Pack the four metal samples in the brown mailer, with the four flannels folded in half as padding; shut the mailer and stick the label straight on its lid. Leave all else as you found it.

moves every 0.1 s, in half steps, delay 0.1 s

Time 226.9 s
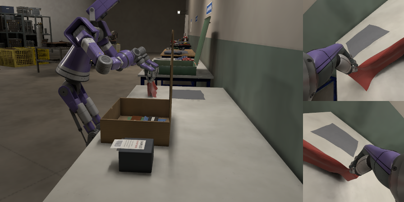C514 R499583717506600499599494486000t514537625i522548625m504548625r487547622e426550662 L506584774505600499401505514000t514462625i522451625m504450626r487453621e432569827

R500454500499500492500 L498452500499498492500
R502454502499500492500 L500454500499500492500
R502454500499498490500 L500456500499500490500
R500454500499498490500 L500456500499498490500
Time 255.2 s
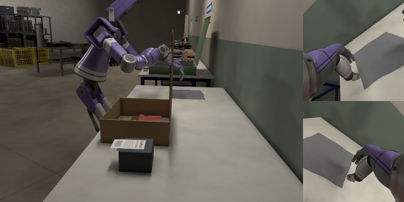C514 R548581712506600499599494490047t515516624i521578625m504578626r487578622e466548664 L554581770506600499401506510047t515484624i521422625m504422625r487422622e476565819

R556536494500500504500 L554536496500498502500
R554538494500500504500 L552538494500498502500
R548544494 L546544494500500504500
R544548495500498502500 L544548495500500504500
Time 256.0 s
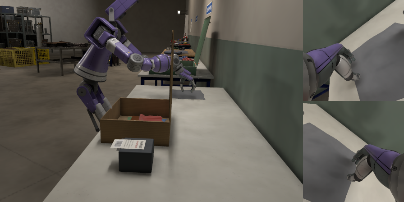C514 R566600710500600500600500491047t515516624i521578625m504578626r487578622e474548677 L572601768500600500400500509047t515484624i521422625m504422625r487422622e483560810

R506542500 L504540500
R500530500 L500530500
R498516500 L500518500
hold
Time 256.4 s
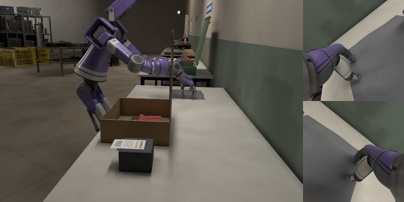C514 R567609710500600500600500491047t515516624i521578625m504578626r487578622e475550681 L573609768499600500400499509047t515484624i521422625m504422625r487422622e483560807

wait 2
R500502500
L500502502
R500504500 L500504502
R500504500 L500506500
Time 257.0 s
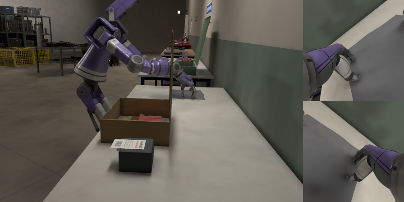C514 R567609710500600500600500491047t515516624i521578625m504578626r487578622e475550681 L573609768500600500400500509047t515484624i521422625m504422625r487422622e483561807

R500506500
L500504500
R500506500
L500504500
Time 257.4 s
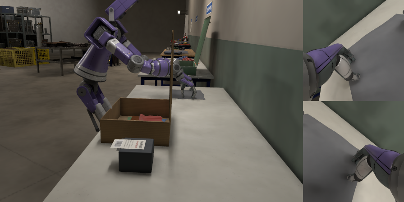C514 R567610710500600500600500491047t515516624i521578625m504577625r487578622e475551681 L573610768500600500400500509047t515484624i521422625m504422625r487422622e482561807

Rm501501500 L500506500
hold
hold
Rt501501500 Li499500500
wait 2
Rt500505500i500496500m500496500r500495500 Lt500495500i500504500m500504500r500505500
hold
Ri500496500m500496500r500495500 Lt500495500i500504500m500505500r500505500
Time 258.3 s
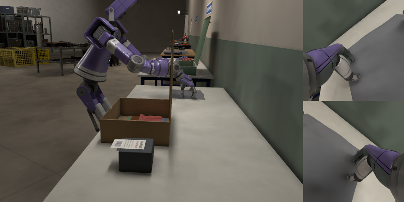C514 R567610710500600500600500491044t515517624i521576625m504576625r487576622e475551682 L573610768500600500400500509044t515483624i521424625m504424625r487424622e482561807

Rt500505500i500496500m500496500r500494500 Lt500496500i500504500m500504500r500505500
Ri500496500m500496500r500494500 Lt500496500i500504500m500504500r500505500
Rt500505500i500496500m500496500r500494500 L500504500t500496500i500504500m500504500r500505500
Rt500505500i500496500m500496500r500494500 Lt500496500i500504500m500504500r500505500
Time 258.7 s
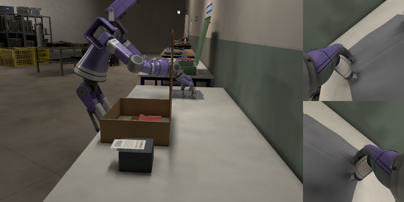C514 R567610710500600500600500491037t515520624i521572625m504572625r487570622e475550682 L573610768500600500400500509036t515479624i521428625m504429625r487429622e482561807

R500504498t501505500i500496500m500496500r500494500 Lt500496500i500504500m500504500r500505500
Rt501505500i500496500m500496500r500494500 L500506500t500495500i500504500m500504500r500505500
Rt501506500i500496500m500496500r500494500 Lt500495500i500504500m500504500r500505500
Ri500496500m500496500r500494500 Lt500495500i500504500m500504500r500505500
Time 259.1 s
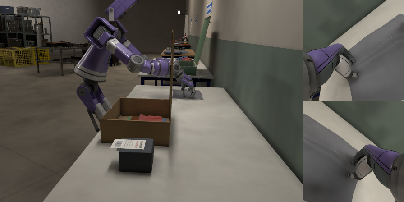C514 R567610710500600500600500491027t515524625i521566625m504566625r487562622e475551682 L573610768500600500400500509027t515475624i521433625m504434625r487436622e483561807

Rt500506499i500496500m500496500r500494500 Lt500495500i500504500m500504500r500505500
Rt500506499i500496500m500496500r500494500 L500504500t500495500i500504500m500504500r500505500
Rt500505500i500496500m500496500r500494499 Lt501495500i500504500m500504500r500506500
Rt500504500i500496500m500496500r500494499 Lt500495500i500504500m500505500r500506500
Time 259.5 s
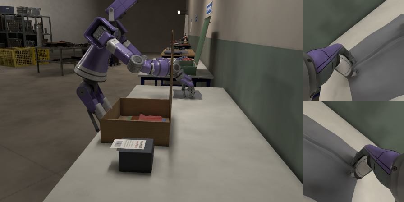C514 R567610710500600500600500491018t515529624i521562625m504562625r487556622e475551681 L573610768500600500400500509018t515470624i521437625m504438625r487442622e483561807

R500506500t500503500i500496500m500496500r500494500 Lt500495500i500504500m500505500r500506500
Rt500505500i500496500m500496500r500495500 L500506500t500495500i500504500m500505500r500506500
Ri500495500m500496500 Lt500495500i500505500m500505500r500506500
Rt500505500i500495500m500496500 Lt500494500i500504500m500505500
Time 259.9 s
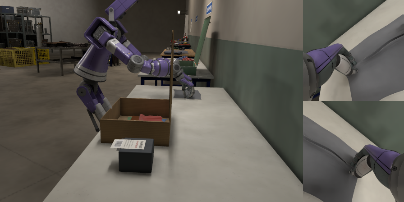C514 R567610710500600500600500491008t515534624i521557625m504557625r487548622e475551682 L573610768500600500400500509007t515465625i521442625m504444625r487450622e483561807

Rt500506500i500495500m500495500 Lt500494500i500505500m500505500
R500506498t500506500i500494500m500495500 Li500505500m500506500
R500506498t500502500i500493499m500495500 Lt500498499i500506500m500506499
Ri500493498m500494499 L498506502i500507499m500506499
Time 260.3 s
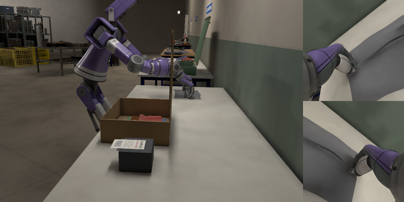C514 R567609710500600500600500491003t515536625i521554626m504553626r487547622e475550682 L573609768500600500400500509002t515463626i521445626m504447626r487453622e483560807

R500506498t499506499i499496499m500498499 Li500507498
Rt499513497i499495498m500498498 Lt501489497i500505498m501502498
Rt500519494i499493497m500497497 Lt501483495i500506497m501503498
Rt500520493i499489496m500495498 Lt502479493i499508496m501504497
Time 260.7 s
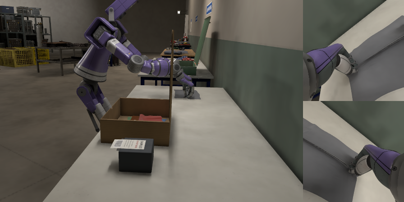C514 R567609710500600500600500491000t516536626i521551626m504551626r487547622e475551682 L572610768500600500400500509000t515464625i521449626m504452626r487453622e482561807

hold
Lt501482494
Rt500520493 L502506500
hold
hold
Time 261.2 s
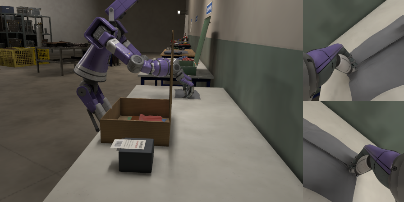C514 R567609710500600500600500491000t517537626i522551626m504551626r487547622e475550682 L572610768500600500400500509000t515461625i521447626m504450626r487453622e483561807

hold
R498494496 L500494502
R498482496 L498482502502500498500
R498466498500500498500m500495497 L498464500
R496454502 L496452500500500498500
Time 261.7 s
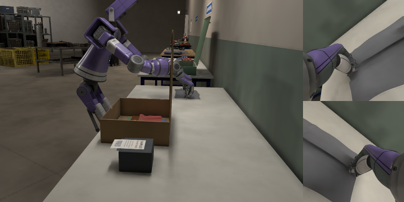C514 R567608710500600500600500491000t516537626i522551626m504551626r487547622e474550680 L572608768500600500400500509000t515460625i521446626m504450626r487453622e482561808

R496452502500502498500 L496450500500500498500
R496452500500502498500 L496452498500500498500
R492452501498500496500 L494452500500500496500
R486454501500500496500 L488452501500502494500
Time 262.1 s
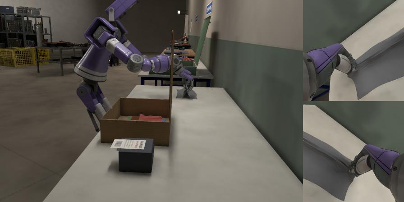C514 R566596710503600500599497490000t516537626i522551626m503550625r487547622e474548676 L572596768503600500400503509000t515460625i521446626m504450626r487453622e483560810

R480456504500500496500 L480456502500502494500
R478456502500500494500 L478456502500500494500
R476458502500500494500 L476460502500500494500
R472460502500500494500e488492473 L474458502500500494500
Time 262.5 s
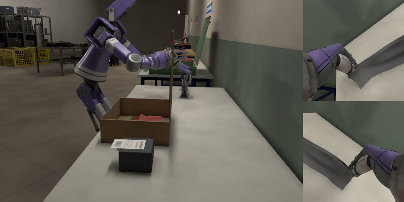C514 R563587711507600499599493490000t516537626i522551626m503550625r487547622e472548672 L568587768507600500401507510000t515460625i521446626m504450626r487453622e481561813

R472460504499500492500 L472458502500500494500
R472460504499500492500 L470462502500500494500
R470460502500500494500 L470462502499500492500
R470460504500500494500 L472460502499500492500
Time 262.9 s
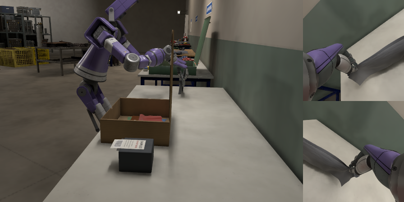C514 R557578711513599498599487490000t516537626i522551626m503550625r487547622e469547667 L562578769513599499401513510000t515460625i521446626m504450626r487453622e479563816

R470460502499500492500 L470460502499500492500
R472462502499500492500 L472462502499500492500e495500516
R472462502497500492500 L472462502499500492500
R472460504497500492500 L472460502499500492500
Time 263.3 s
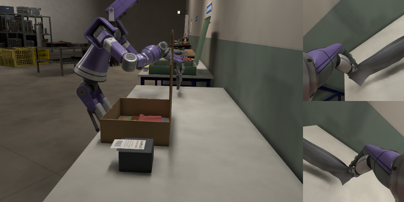C514 R550568712520598498598480490000t516537626i522551626m503550625r487547622e466546662 L555568770521598499403521510000t515460625i521446626m504450626r487453622e477564820

R472458504499500492500 L472460502499500492500
R472458502499500492500 L472458502499500492500
R472460502499500492500e497486484 L472460502499500492500
R472460504499500492500 L472460502499500492500
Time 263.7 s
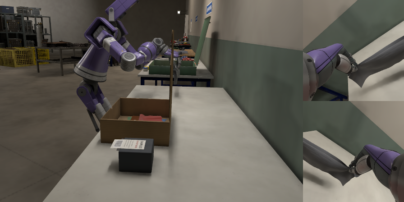C514 R544560713525597497596474490000t516537626i522551626m503550625r487547622e464545660 L550560770526596498404526510000t515460625i521446626m504450626r487453622e476564821

R472458504499500492500 L472458502499500492500
R474458502499500490500 L474458502499500492500
R476464502499500492500 L476462502499500492500
R478468502500500494500 L478468502499500492500
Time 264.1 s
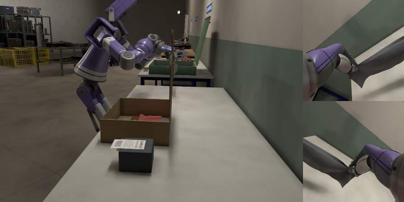C514 R538549713533594496594467490000t516537626i522551626m503550625r487547622e464542657 L544549770533594497406533509000t515460625i521446626m504450626r487453622e477563821

R484474503498500494500 L484476501500500494500
R488482503 L488482501500500496500
R494492500500500498500 L494490500
hold
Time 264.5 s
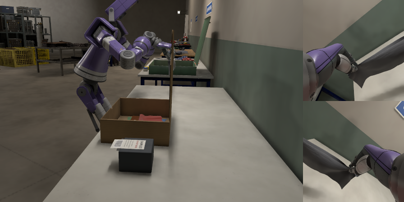C514 R535544714536593496593463491000t516537626i522551626m503550625r487547622e464541657 L540544771537593497408537509000t515460625i521446626m504450626r487453622e477563822

hold
hold
hold
hold
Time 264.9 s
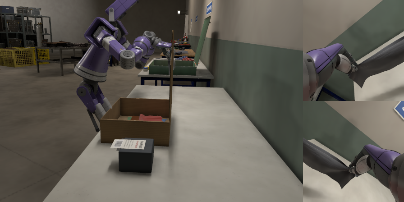C514 R535544714537593496592463490000t516537626i522551626m503550625r487547622e464541656 L540544771537593497408537509000t515460625i521446626m504450626r487453622e477563821

hold
B500499500
B500498500
R500500500 B499496500
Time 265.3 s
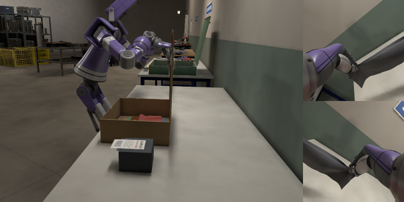C514 R535544713537593496592463490000t516537626i522551626m503550625r487547622e464541656 L540544771537593497408537509000t515460625i521446626m504450626r487453622e477563821

B499494500
B499492500
B499490500
B498489500
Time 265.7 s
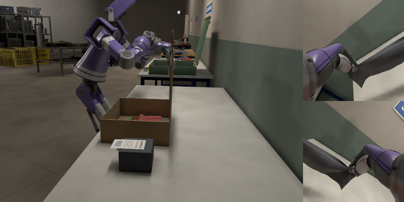C514 R534544711537593496592463490000t516537626i522551626m503550625r487547622e463541653 L540544768537593497408537509000t515460625i521446626m504450626r487453622e476563818

B498487500
B497485500
B497483501
B497482501
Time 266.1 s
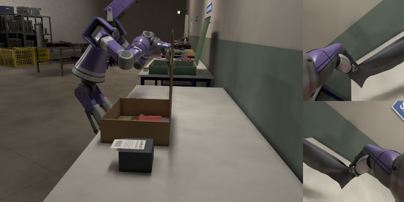C514 R533544706537593496592463490000t516537626i522551626m503550625r487547622e462541648 L538544763537593497408537509000t515460625i521446626m504450626r487453622e475563813

B497481500
B497479500
B497477500
B496476500
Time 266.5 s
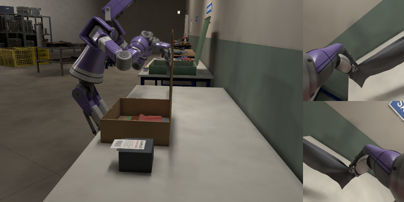C514 R530544697537593496592463491000t516537626i522551626m503550625r487547622e459541638 L535544754537593497408537509000t515460625i521446626m504450626r487453622e472563803

B495474500
B496473501
B496471501
B495470500
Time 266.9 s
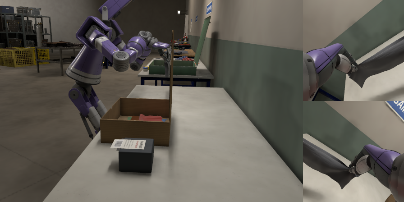C514 R527544687537593496592463491000t516537626i522551626m503550625r487547622e456541629 L533544744537593497408537509000t515460625i521446626m504450626r487453622e470563794

B495469500
B495468500
B495467500
B494465501
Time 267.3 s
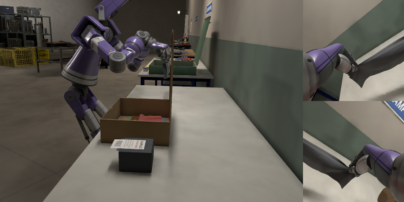C514 R524544674537593496592463491000t516537626i522551626m503550625r487547622e453541616 L529544731537593497408537509000t515460625i521446626m504450626r487453622e466563781

B494464501
B494463500
B494463500
B494462501
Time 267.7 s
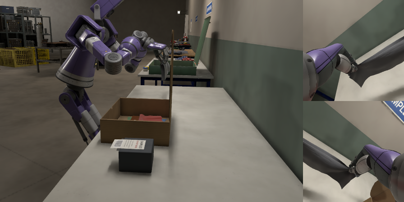C514 R519544657537593496592463491000t516537626i522551626m503550625r487547622e448541597 L524544714537593497408537509000t515460625i521446626m504450626r487453622e461563762

B494462501
B494462500
B494462500
B494461500
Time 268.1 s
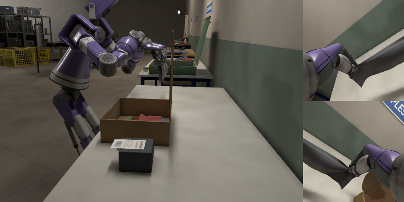C514 R515544642537593496592463491000t516537626i522551626m503550625r487547622e445541585 L520544699537593497408537509000t515460625i521446626m504450626r487453622e457563750

B494460501
B493459501
B493459501
B494459500
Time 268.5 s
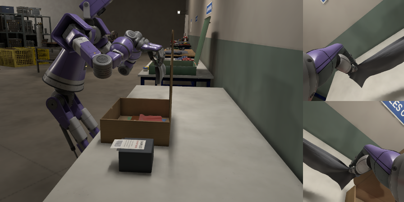C514 R511544626537593496592463491000t516537626i522551626m503550625r487547622e440541568 L516544683537593497408537508000t515460625i521446626m504450626r487453622e452563733

B494460500
B494460500
B493460501
B493461501
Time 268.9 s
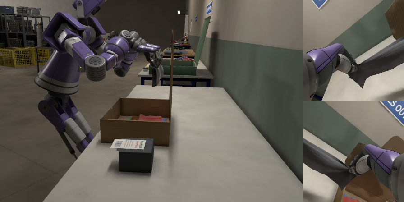C514 R506544608537593496592463491000t516537626i522551626m503550625r487547622e436541550 L511544665537593497408537508000t515460625i521446626m504450626r487453622e448563715

B494460500
B494460500
B494461501
B494462501
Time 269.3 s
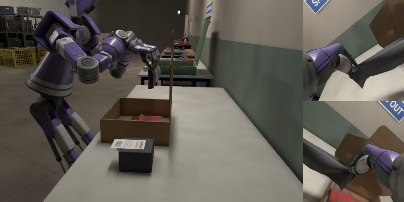C514 R501544591537593496592463491000t516537626i522551626m503550625r487547622e431541533 L506544648537593497408537508000t515460625i521446626m504450626r487453622e443563698

B494462500
B494464500
B494463501
B494465501
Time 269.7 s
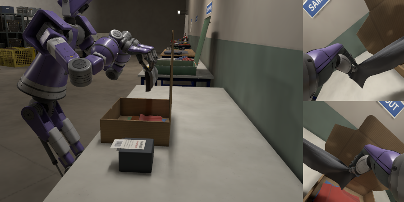C514 R497544575537593496592463492000t516537626i522551626m503550625r487547622e427541517 L502544632537593497408537508000t515460625i521446626m504450626r487453622e438563682

B495466500
B495467500
B495467500
B495468500
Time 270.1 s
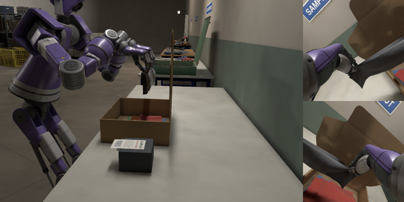C514 R493544561537593496592463492000t516537626i522551626m503550625r487547622e423541502 L498544618537593497408537508000t515460625i521446626m504450626r487453622e435563667

B495470500
B495472501
B496473501
B496474500
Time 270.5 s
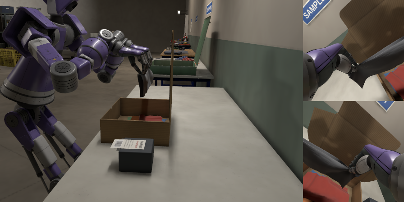C514 R490544547537593496592463492000t516537626i522551626m503550625r487547622e420541489 L495544605537593497408537508000t515460625i521446626m504450626r487453622e431563654

B496475500
B496477500
B497479500
B497480500
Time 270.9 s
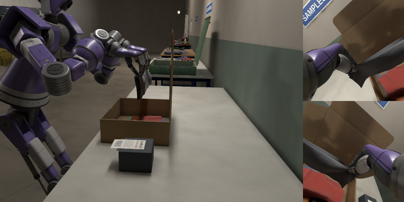C514 R487544537537593496592463492000t516537626i522551626m503550625r487547622e417541478 L492544594537593497408537508000t515460625i521446626m504450626r487453622e428563644

B497482501
B497484501
B497485500
B498486500
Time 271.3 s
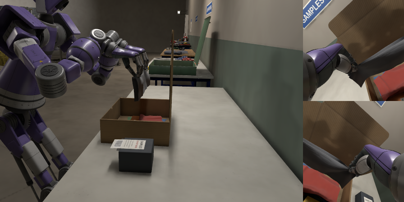C514 R485544528537593496593463492000t516537626i522551626m503550625r487547622e415541469 L489544585537593497408537508000t515460625i521446626m504450626r487453622e425563634

B499488500
B499490500
B498492500
B499494500
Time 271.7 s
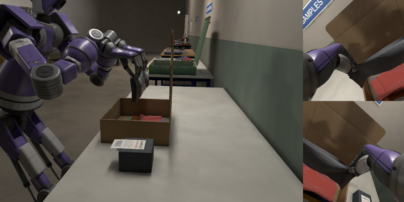C514 R484544523537593496593463492000t516537626i522551626m503550625r487547622e414541465 L489544580537593498408537508000t515460625i521446626m504450626r487453622e424563630

B499496500
B500498500
hold
hold
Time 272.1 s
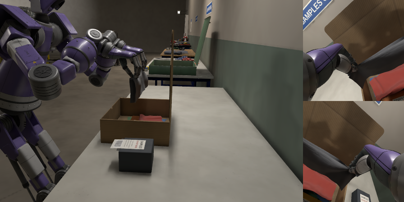C514 R483544522537593496593463492000t516537626i522551626m503550625r487547622e413541464 L488544579537593498408537508000t515460625i521446626m504450626r487453622e424563629

hold
hold
hold
hold
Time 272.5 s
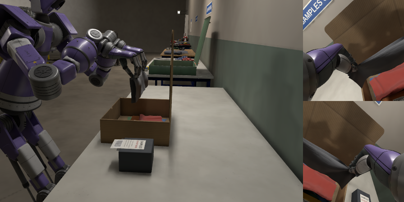C514 R483544522537593496593463492000t516537626i522551626m503550625r487547622e413541464 L488544579537593497408537508000t515460625i521446626m504450626r487453622e424563629

hold
hold
hold
hold
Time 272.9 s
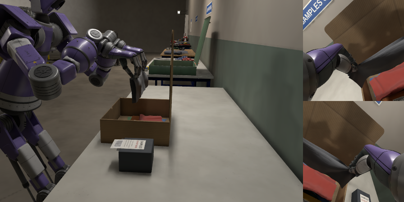C514 R483544522537593496593463492000t516537626i522551626m503550625r487547622e413541464 L488544579537593497408537508000t515460625i521446626m504450626r487453622e424563629

hold
hold
hold
R492508501500500502500 L494508500500500502500
